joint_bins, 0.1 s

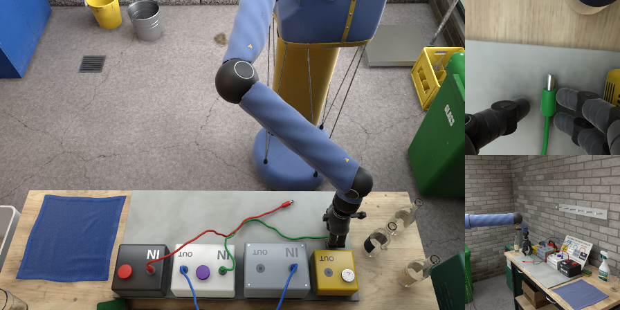R joints 90 18 -112 78 -66 3 152, 875 -54 41, 3 2 -100, 100 -2 3, 28, tips 0 -26 176, 15 25 178, -15 24 178. Torso joints 872. Base. Camera 1317 -385 1283, -53 -1 -85, 2 100 -2

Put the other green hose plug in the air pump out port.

128 128 128 128 128 128 128 33 128 130 128 128 128 128 128 126 128 128 128 128 128
